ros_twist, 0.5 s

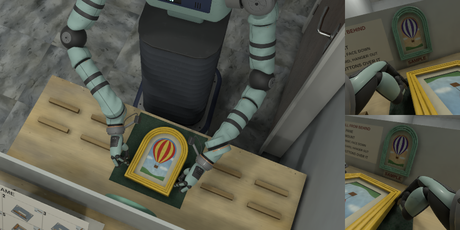R 592 -47 23, 39 53 -75, 92 -13 38, 0, tips 18 35 68, 16 32 102, 5 37 62. L 612 140 24, 35 -56 -75, -92 -7 -38, 0, tips 18 -37 68, 15 -38 104, 5 -37 63. Base. Camera 992 182 1577, -37 -8 -92, -28 96 3

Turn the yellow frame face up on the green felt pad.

right_twist: {linear: {x: -0.001, y: -0.023, z: 0.007}, angular: {x: 0.00, y: 0.00, z: 0.00}}
right_gripper: {position: 0.000}
right_thumb: {thumb_x: 0.000, thumb_y: 0.000, thumb_z: 0.000}
right_index: {index_x: -0.004, index_y: 0.011, index_z: 0.005}
right_middle: {middle_x: 0.000, middle_y: 0.000, middle_z: 0.000}
left_twist: {linear: {x: 0.003, y: 0.026, z: 0.006}, angular: {x: 0.00, y: 0.00, z: 0.00}}
left_gripper: {position: 0.000}
left_thumb: {thumb_x: 0.000, thumb_y: 0.000, thumb_z: 0.000}
left_index: {index_x: 0.000, index_y: 0.002, index_z: -0.002}
left_middle: {middle_x: 0.000, middle_y: 0.000, middle_z: 0.000}
cmd_vel: {linear: {x: 0.000, y: 0.000}, angular: {z: 0.000}}
